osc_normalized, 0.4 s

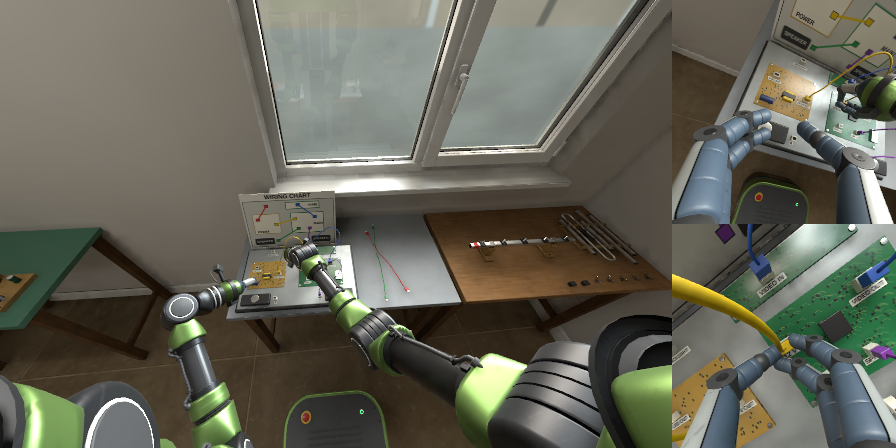R 647 103 822, 29 -11 -95, -50 -86 -5, 0, tips 0 -10 145, 12 13 147, -12 -5 141. L 499 284 954, 62 -6 -79, 21 -95 23, 28, tips 0 23 145, 12 -22 147, -12 -22 147. Base. Camera 112 -4 1668, 67 -5 -74, -7 -100 0

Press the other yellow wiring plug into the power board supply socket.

[0.004, -0.027, -0.007, 0.000, 0.000, 0.000, 1.00, 0.000, 0.000, 0.000, 0.000, 0.000, 0.000, 0.000, 0.000, 0.000, 0.000, 0.000, 0.000, 0.000, 0.000, 0.000, 0.56, 0.000, 0.000, 0.000, 0.000, 0.000, 0.000, 0.000, 0.000, 0.000, 0.000, 0.000, 0.000]
